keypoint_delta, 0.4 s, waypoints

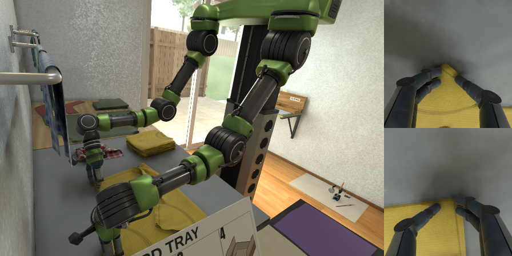R -326 542 678, 0 100 0, -67 0 74, 26, tips 0 -22 145, 12 20 146, -12 21 146. L -165 542 386, 0 100 0, -67 0 74, 24, tips 0 21 145, 12 -20 146, -12 -20 147. Base. Camera 1382, 4 36 93, 99 -12 0

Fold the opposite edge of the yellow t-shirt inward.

R500504500503500497497500503t500500500i500500500m500500500 L500504500497500503503500497t500500500i500500500m500500500 B500500500
